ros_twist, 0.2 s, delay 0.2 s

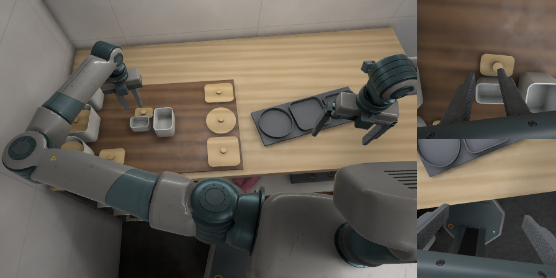R 382 -59 224, 0 0 -100, 0 -100 0, 128. L 439 634 83, 0 0 -100, 44 -90 0, 39. Base. Camera -28 209 922, 42 13 -90, 22 -97 -4

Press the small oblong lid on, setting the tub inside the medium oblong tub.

right_twist: {linear: {x: 0.000, y: 0.000, z: 0.000}, angular: {x: 0.00, y: 0.00, z: 0.00}}
right_gripper: {position: 0.128}
left_twist: {linear: {x: 0.000, y: -0.003, z: -0.027}, angular: {x: 0.00, y: 0.02, z: -0.01}}
left_gripper: {position: 0.039}
cmd_vel: {linear: {x: 0.000, y: 0.000}, angular: {z: 0.00}}
